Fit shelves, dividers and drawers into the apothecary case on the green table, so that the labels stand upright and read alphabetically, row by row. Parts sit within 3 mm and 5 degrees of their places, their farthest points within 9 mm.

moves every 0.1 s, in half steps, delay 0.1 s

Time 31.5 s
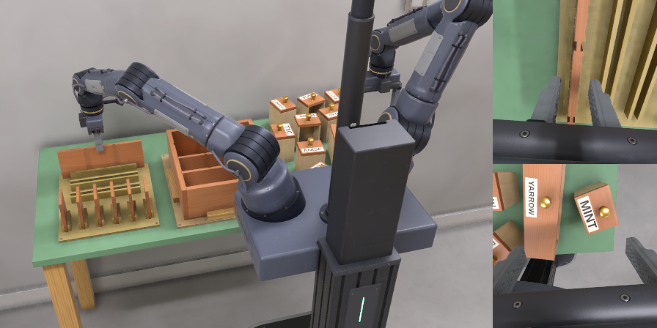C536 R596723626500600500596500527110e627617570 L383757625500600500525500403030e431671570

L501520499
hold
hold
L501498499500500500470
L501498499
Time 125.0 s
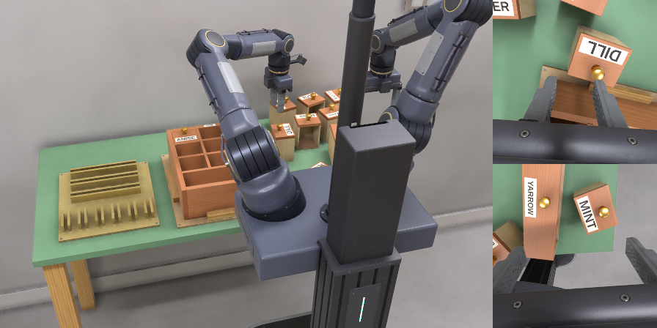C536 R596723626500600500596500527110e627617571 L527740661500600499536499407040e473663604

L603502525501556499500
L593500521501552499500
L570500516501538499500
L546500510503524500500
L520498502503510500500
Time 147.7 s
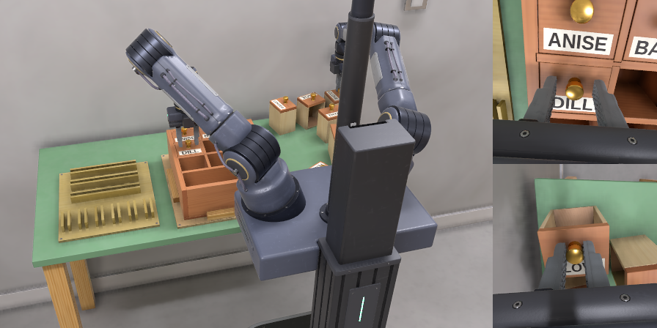C536 R584755713500600500536500407018e597670640 L454751622500600500597500525040e443644560

R500498497
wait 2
R501476499 L501480496
R501450499 L497460494
R501416499 L480440486
R498400496 L457438479
R496384496 L428450468
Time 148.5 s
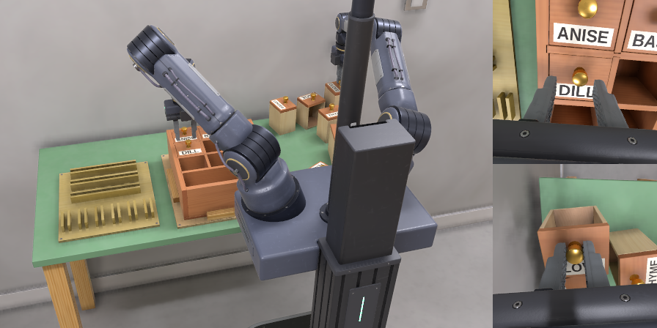C536 R584743713500600500536500407018e597666638 L451742620500600500597500525040e444640557

R488386489500496500500 L411470460
R467400474500484500500 L401484456
R442420459500474500500 L398488456e482508464
R423448447500466500500 L397490455
R418476442500462500500 L400492455
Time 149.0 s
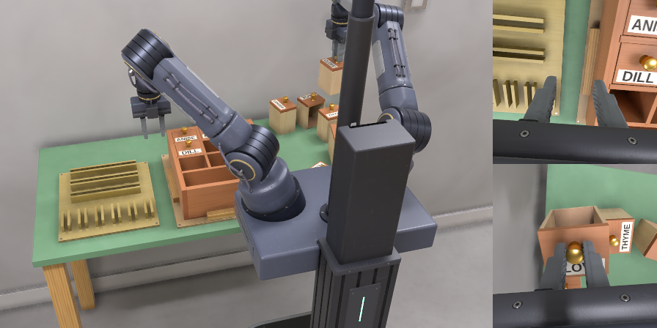C536 R576718707500600500548500412018e595653632 L427736610501600500597499525040e444637545

R413494440500460500500 L401492456
R415498442500460500500 L404490456
R412500439499460501500 L401490456
R415498442499462501500 L404492456e476528485
R415498442500462500500 L407492459e473532488
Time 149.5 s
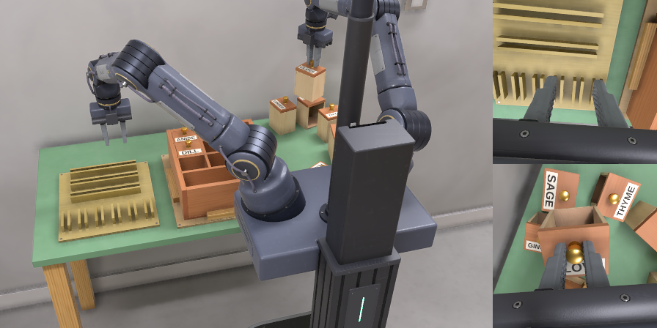C536 R553717691500600500576500435018e589643623 L401734598501600500597499525040e439641539

R415498442500460500500 L415490462e474532492
R415498442499460501500 L434492471
R418498442499462501500 L457494479
R413498440499460501500 L478496488
R413498440500460500500
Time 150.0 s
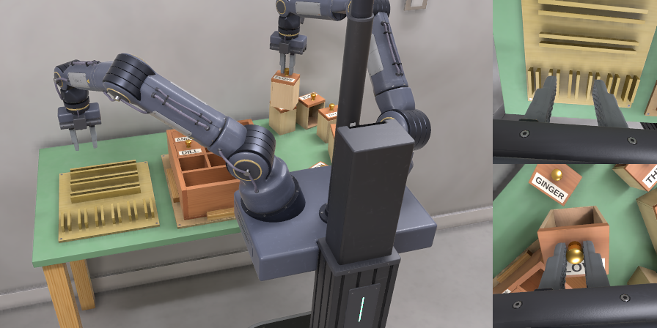C536 R530717676500600500594500466018e581640619 L383733590501600500597499525040e434648536

R413498440501460501500
R413498440501460501500e460510493
R413498440499460501500
R419500443499462501500
R421502444500464500500
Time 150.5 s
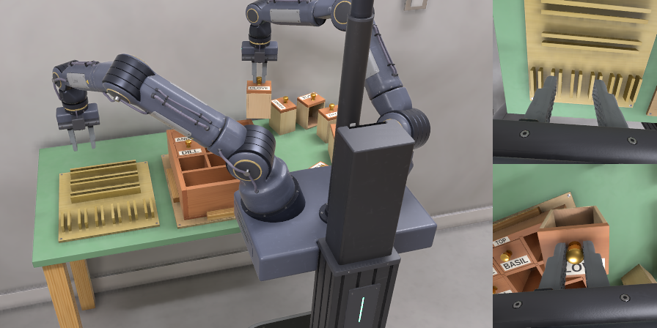C536 R507717661500600500600500501018e570641616 L382733590501600500597500525040e434648536

R423508447500466500500
R445514462500476500500
R468520475501484501500
R488514489500492503500
hold
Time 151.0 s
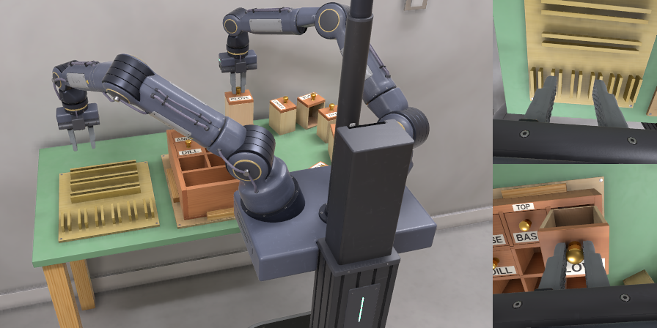C536 R492721651500600500597500524018e559645613 L382733590501600500597500525040e434648536

R503498497500500500500
hold
R503498497
R504508498
R504518498
